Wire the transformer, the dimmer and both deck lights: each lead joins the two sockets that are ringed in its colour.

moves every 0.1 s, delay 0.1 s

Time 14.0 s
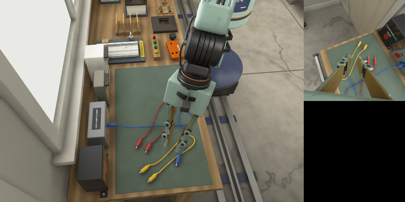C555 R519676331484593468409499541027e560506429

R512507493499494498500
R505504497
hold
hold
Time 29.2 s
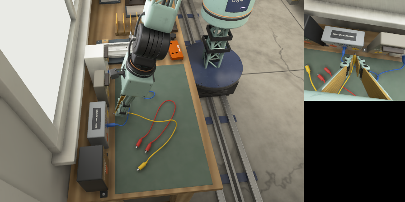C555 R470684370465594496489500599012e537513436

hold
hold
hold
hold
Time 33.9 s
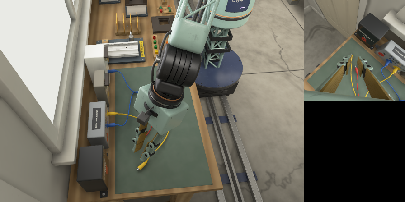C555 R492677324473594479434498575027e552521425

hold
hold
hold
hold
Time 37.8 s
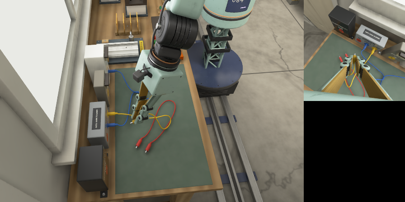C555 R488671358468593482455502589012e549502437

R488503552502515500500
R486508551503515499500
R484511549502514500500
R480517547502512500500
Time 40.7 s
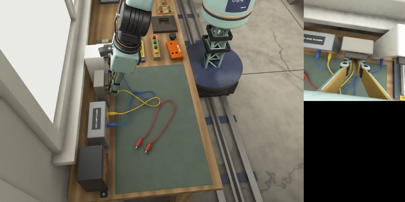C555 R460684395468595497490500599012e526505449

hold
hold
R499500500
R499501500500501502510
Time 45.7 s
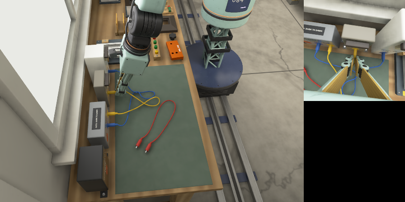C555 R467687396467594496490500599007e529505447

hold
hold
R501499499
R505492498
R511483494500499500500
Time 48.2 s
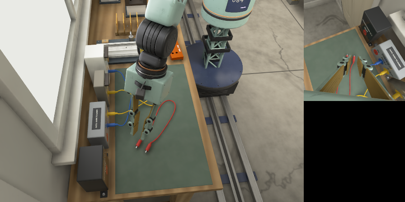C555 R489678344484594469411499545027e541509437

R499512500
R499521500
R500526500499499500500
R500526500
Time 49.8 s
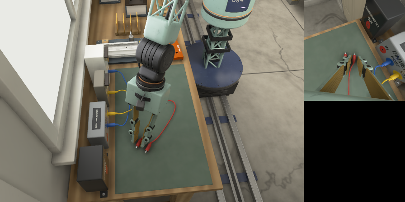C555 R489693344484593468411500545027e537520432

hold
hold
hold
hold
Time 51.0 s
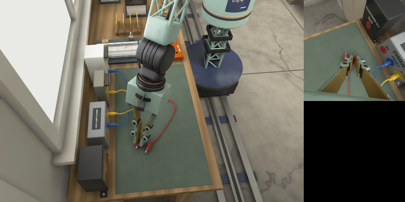C555 R489693344484593468411500545012e538520432

R500491500
R500481500500501500500
R500475501501506500500
R500477500501511499500
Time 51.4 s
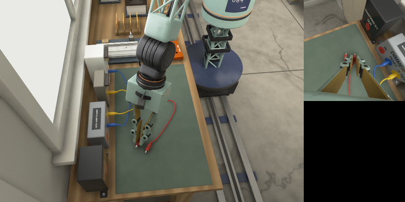C555 R489690344484593468411500545012e538517433

R499482500501514500500
R498485501500515500500
R498487500500517501500
R498487501501519500500
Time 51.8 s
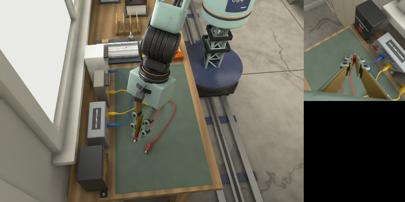C555 R489681345479594472421501561012e543511434

R496489501501521501500
R490497501501525501500
R485506500500528501500
R482512499500529500500
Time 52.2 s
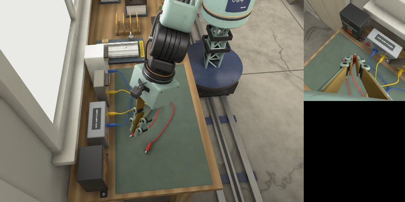C555 R486677345471594480444500583012e547510433

R480513499500529501500
R478513498500523501500
R477512497500516502500
R480508498500508501500
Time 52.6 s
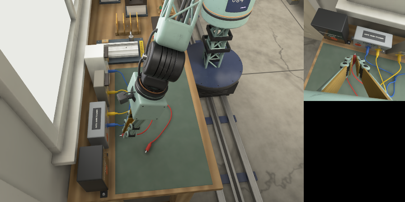C555 R478682345467594494482500598012e545522427

R486504499
R493501499499500501500
hold
R500500500
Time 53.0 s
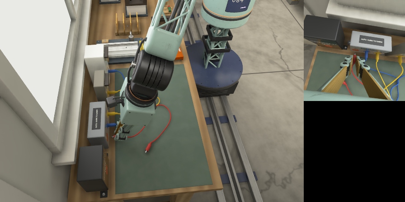C555 R471684344466594497489499599012e542528426

hold
hold
R497500500
R494500500500501500500
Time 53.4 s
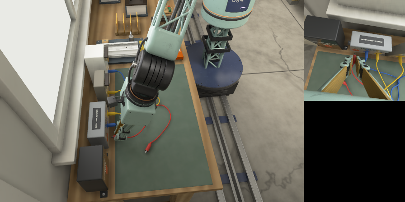C555 R471684344465594497489500599012e542528426

R492500500
R492500500499500500500
R493500500
R493500499
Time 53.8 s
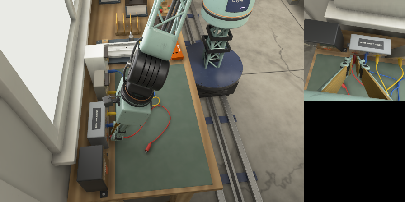C555 R468684344466594496490500600012e540529427

R492500499
R491500499
R490500499
R490500499
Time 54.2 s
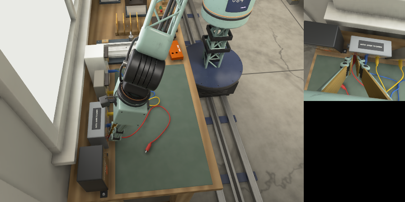C555 R466684344467594497490500599012e539530427

R492501499
R494500499
R496500500
R498500500
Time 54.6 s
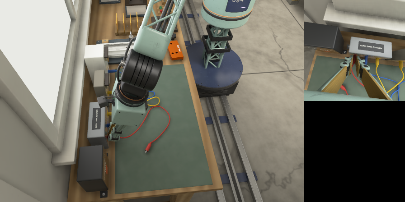C555 R465684344467594496490500599012e538530427

R498500500
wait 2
R499500501
R500500501500500501515
hold
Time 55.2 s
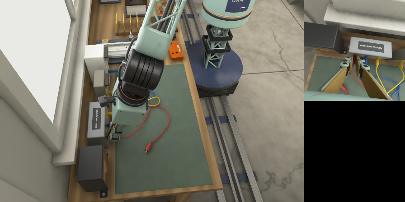C555 R466684344466594496490501599012e538530427

R500500501
hold
R502499500
R506492500
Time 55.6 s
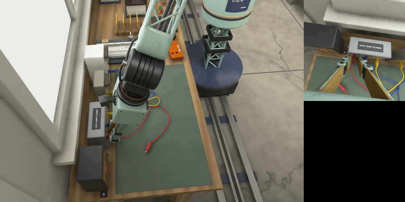C555 R465684344465594496490501599027e538529427

R512484500501499500500
R522477499501490500500
R530477498500480500500
R532482498500473500500
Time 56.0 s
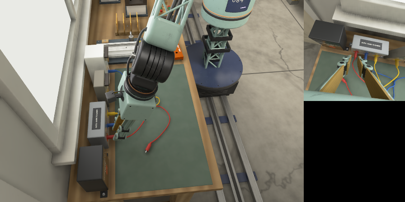C555 R473677344466594493479500598027e542523428

R530490497501470499500
R526498497501470499500
R523499496500472499500
R520502497500475499500
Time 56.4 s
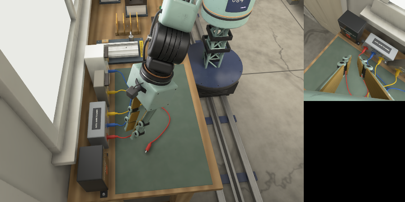C555 R485673342470593479440499580027e547510433

R518504497500478499500
R518506497500480498500
R518509496500481498500
R516510497500484499500
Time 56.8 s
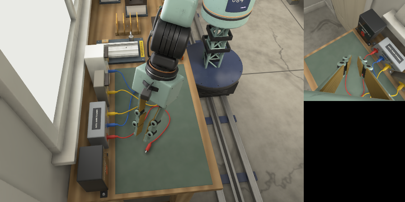C555 R494675341479593471417499556027e547507435

R511509498500489499500
R506507499500494499500
hold
hold
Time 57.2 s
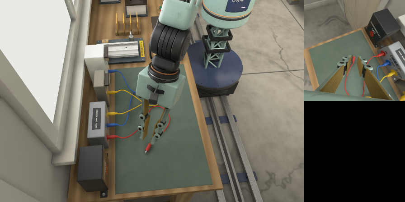C555 R498678340483593468410499544027e546508434

hold
hold
R500506500
R499512500
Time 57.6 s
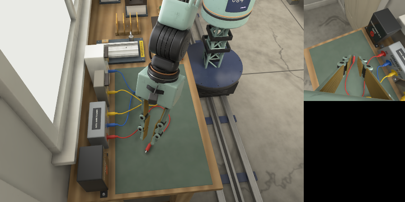C555 R498678340484593468410499544027e546508434

R499521499
R500526499
R500526500
R500520501499500500500
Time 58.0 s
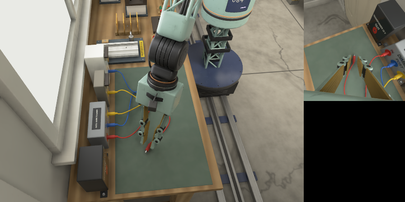C555 R497688340484594469410500544027e545514431

R500513501
R500508500
R500504500
hold
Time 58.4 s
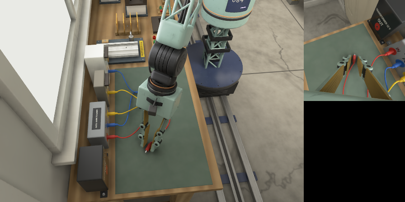C555 R497693340484593468410500544027e543519430

hold
R500500500500500500473
hold
hold
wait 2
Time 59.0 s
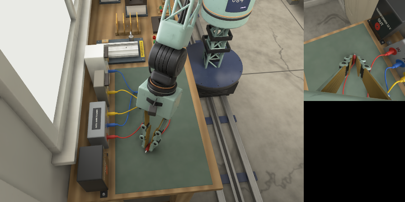C555 R497693340484593468410500544012e543519429

hold
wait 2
R500491499
R500481498500501500500
R499473495500505500500
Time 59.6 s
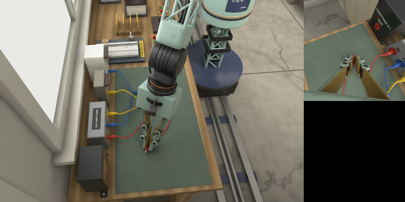C555 R497692340484593468410500544012e543518430

R498472491501510499500
R497475487501515499500
R496479484501517500500
R494484481500519501500
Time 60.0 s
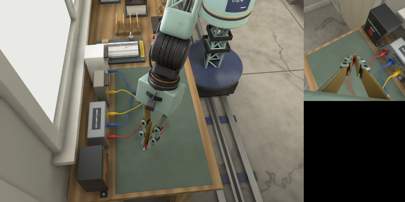C555 R497681336481594470417501556012e547513431

R492489478500522502500
R489493475500525502500
R487500473500528502500
R482507474499529502500
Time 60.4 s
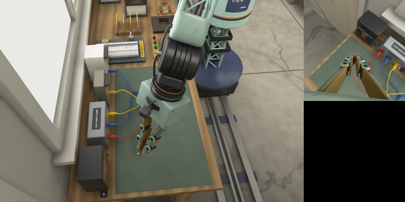C555 R493675327473594479440500580012e552518426

R477514476499529502500
R473518480499526502500
R471519485498520503500
R472517491498512503500
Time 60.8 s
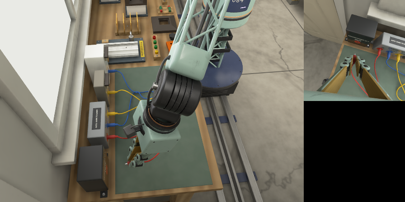C555 R484679317468594494479499598012e551541417

R478511495498505502500
R487506498
R494501500
R498501500
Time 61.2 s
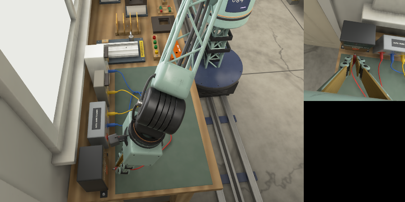C555 R475684315465594497490500599012e548554415

hold
hold
R497501500
R494501500
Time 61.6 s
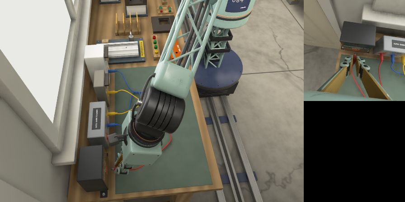C555 R475684315465593496490500599012e547554415

R492501499
R492500499
R492500499
R492499499500500500500
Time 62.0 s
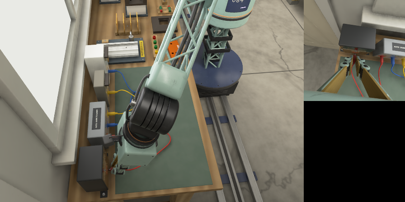C555 R471685314465594496490500599012e546556415

R492499499
R491500499
R491500499
R490501499
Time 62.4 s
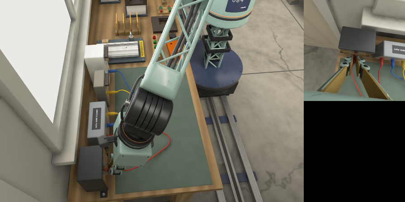C555 R469684314466594497490500599012e544559416

hold
hold
R497500499
R499500500
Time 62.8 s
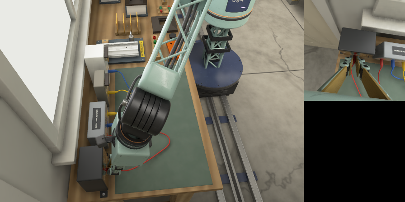C555 R468684314466594497490500599012e543561416

R499500500
hold
hold
R499501501
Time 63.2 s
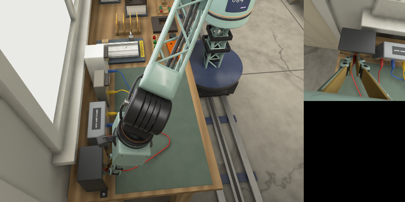C555 R468684314466594496490500599012e544559416

R501501501500500501515
hold
hold
hold
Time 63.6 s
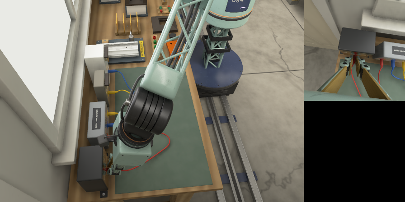C555 R469684314465594496490500599017e544558416

hold
hold
R501498499
R503491500
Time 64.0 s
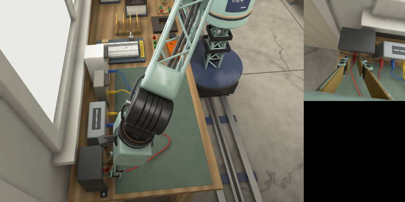C555 R469684314465594496490500599027e544559416

R505482500
R509468501
R512458501
R512451502
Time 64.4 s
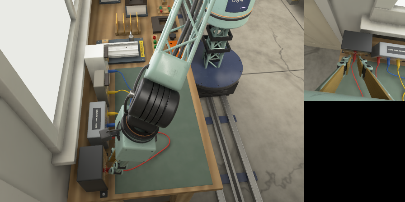C555 R472675314465593496489501599027e546551416

R511452502501500501533
R510455502
R509458501
R506470501501501500500
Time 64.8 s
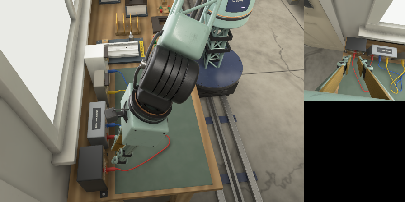C555 R477654315463593495489501599033e551534420

R504482500
R502493500
R500498500
hold
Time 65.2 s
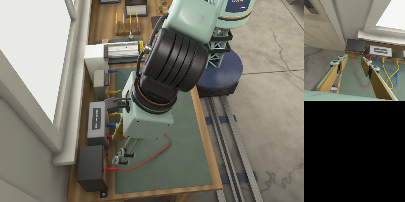C555 R478647315463593496490500599060e553528421

hold
hold
hold
hold
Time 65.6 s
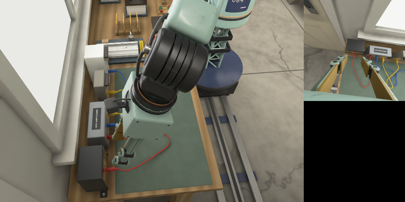C555 R478647315463593496490500599060e553529421

hold
hold
hold
hold
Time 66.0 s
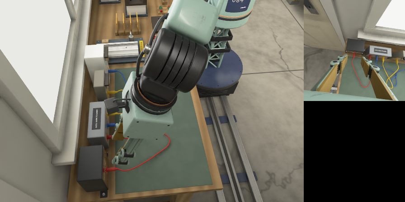C555 R478647315463593496490500599060e553529421

hold
hold
hold
hold
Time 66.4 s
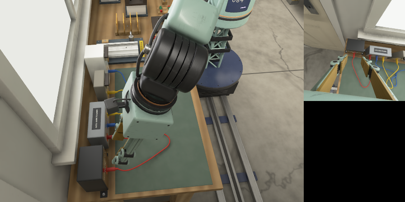C555 R478647315463593496490500599060e553529421

done
